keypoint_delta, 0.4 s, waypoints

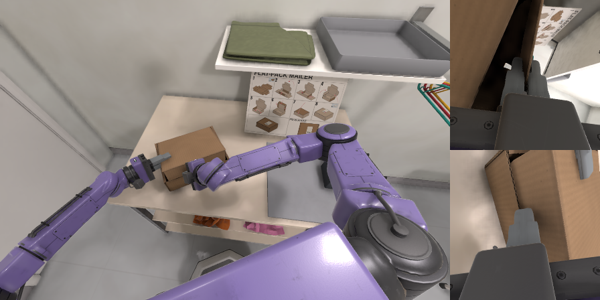R -142 582 314, -56 73 40, -27 -61 74, 0. L -223 571 379, 78 14 61, -6 -95 29, 8. Base. Head -20 54. Camera 1469, 0 81 59, 100 0 0

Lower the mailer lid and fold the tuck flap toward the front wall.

R511467490501502498499497504 L498501500504507494503492499 B500500500 E499500
